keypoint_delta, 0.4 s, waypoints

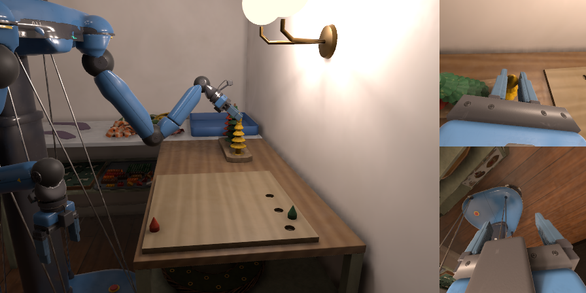R -439 513 721, 0 100 0, -31 0 -95, 94. L 90 270 1369, 76 64 -10, -13 0 -99, 26. Base. Camera 1276, 0 29 96, 100 -1 0

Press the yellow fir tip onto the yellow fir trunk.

R500500500500500500501500499 L500514501503500524497500472 B500500500
